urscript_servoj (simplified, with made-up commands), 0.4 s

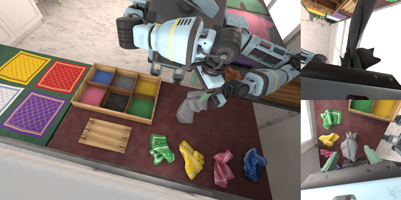R joints 132 -7 -81 69 107 -102 144, 437 109 367, -1 2 -100, -90 -43 0, 79. L joints 118 72 -108 135 -128 1 -150, 436 119 292, 44 -88 -19, 89 45 1, 4. Torso joints 445. Base. Camera 785 -43 793, -51 -4 -86, -22 97 9
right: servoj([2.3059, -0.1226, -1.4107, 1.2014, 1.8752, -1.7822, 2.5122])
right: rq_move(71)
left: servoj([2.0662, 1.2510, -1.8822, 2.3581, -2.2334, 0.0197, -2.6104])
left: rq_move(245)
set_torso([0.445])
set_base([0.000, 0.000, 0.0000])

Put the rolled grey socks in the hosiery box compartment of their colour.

right: servoj([2.3536, -0.0986, -1.4273, 1.1816, 1.9218, -1.7917, 2.4754])
right: rq_move(13)
left: servoj([2.0720, 1.2515, -1.8845, 2.3592, -2.2323, 0.0203, -2.6098])
left: rq_move(254)
